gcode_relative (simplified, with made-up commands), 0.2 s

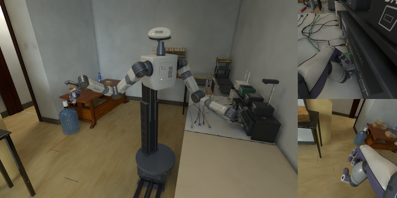R -191 -692 243, 5 -33 -94, -99 -13 0, 11, tips 17 28 106, 17 66 108, 7 43 74, -10 40 66, -21 39 59. L 618 410 41, 47 40 -79, 65 -76 0, 15, tips 15 -26 124, 15 -68 126, 7 -44 69, -10 -40 61, -21 -39 56. Base. Camera 1029 -828 719, -75 54 -39, 59 81 -1

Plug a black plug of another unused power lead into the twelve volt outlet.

T1 G91 G1 X0.0 Y0.0 Z0.0 A0.0 B0.0 C0.0 S11.6
T2 G91 G1 X0.0 Y0.0 Z0.0 A0.0 B0.0 C0.0 S14.7
T2 M100 (middle) 0.0 -0.6 2.1
T2 M100 (ring) 0.1 0.2 0.9
